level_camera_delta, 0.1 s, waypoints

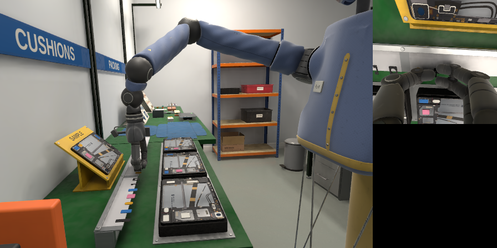R -182 316 825, 3 100 0, -7 0 100, 1, tips 0 -11 158, 15 12 159, -15 12 160. Base. Camera 1163, -1 18 98, 100 3 0

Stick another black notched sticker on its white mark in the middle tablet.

R502494500500500500499t500500500i500499501m500499499 B500500500
